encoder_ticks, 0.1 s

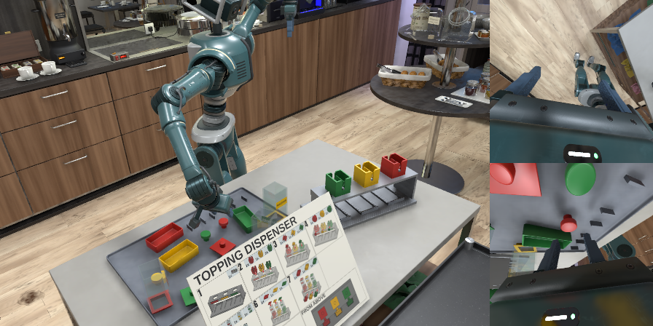R joints 65 103 -112 63 -33 79 37, 158 -624 65, 11 56 -82, -98 18 -1, 45. L joints 157 65 -117 116 -50 110 -128, 300 291 430, 0 0 -100, 0 -100 0, 110. Torso joints 496. Base. Camera 457 -1595 831, -19 84 -50, 98 18 -6
2788,3222,772,2761,1676,2952,2469,45,3835,2782,720,3368,1479,3294,591,110,496,0,0,2048

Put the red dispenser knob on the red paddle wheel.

2786,3218,763,2759,1681,2945,2464,45,3835,2782,720,3368,1479,3294,592,110,496,0,0,2048
